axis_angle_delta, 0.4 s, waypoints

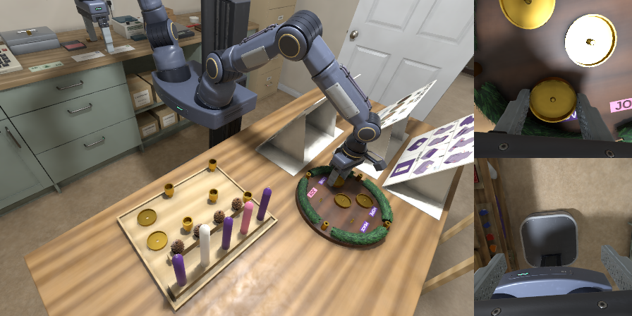R 372 -58 336, 0 0 -100, 0 -100 0, 110. L 1 720 48, 0 0 -100, 96 -27 0, 52. Base. Camera 667 812 643, -55 -46 -69, -70 71 9

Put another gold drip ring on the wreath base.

right position: 0.0 0.0 0.0; rotation: 0.80 -0.60 0.04 0.1
left position: 0.0 0.0 -1.2; gripper: 4.2
base: 0.0 0.0 0.0
